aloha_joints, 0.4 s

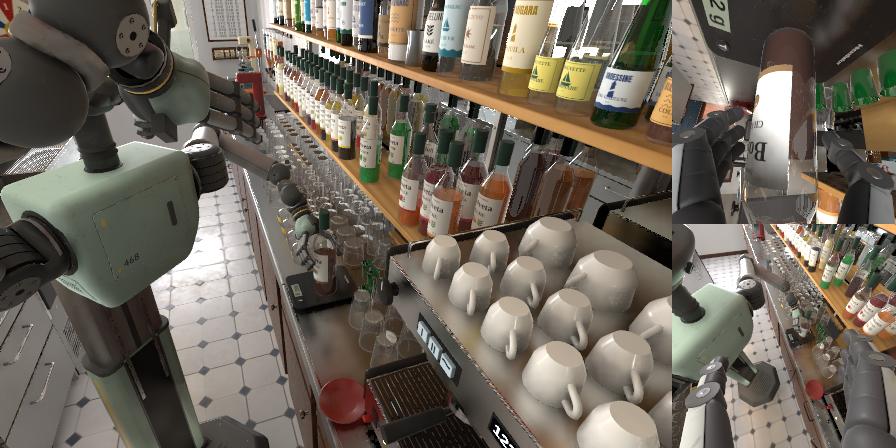R joints 149 39 -122 88 42 85 -125, 382 -45 697, -36 71 -60, 86 50 8, 126, tips 0 -75 145, 23 74 147, 0 74 147, -23 74 147. L joints 93 137 -119 133 -30 11 -37, 318 423 146, 69 -36 -62, 47 89 0, 89, tips 0 54 145, 23 -53 147, 0 -53 147, -23 -54 146. Torso joints 905. Camera 776 -425 850, -38 77 -52, 90 44 0
[1.627, 2.387, -2.078, 2.327, -0.518, 0.201, -0.649, 0.71, 0.000, 0.054, 0.145, 0.023, -0.053, 0.147, 0.000, -0.053, 0.147, -0.023, -0.054, 0.146, 2.609, 0.676, -2.130, 1.542, 0.731, 1.476, -2.186, 1.00, 0.000, -0.075, 0.145, 0.023, 0.074, 0.147, 0.000, 0.074, 0.147, -0.023, 0.074, 0.147, 0.905]

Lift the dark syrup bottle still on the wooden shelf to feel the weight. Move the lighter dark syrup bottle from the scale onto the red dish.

[1.461, 2.442, -2.020, 2.313, -0.431, 0.319, -0.681, 0.72, 0.000, 0.055, 0.145, 0.023, -0.053, 0.147, 0.000, -0.053, 0.147, -0.023, -0.054, 0.146, 2.616, 0.678, -2.143, 1.552, 0.735, 1.469, -2.191, 1.00, 0.000, -0.075, 0.145, 0.023, 0.074, 0.147, 0.000, 0.074, 0.147, -0.023, 0.074, 0.147, 0.907]
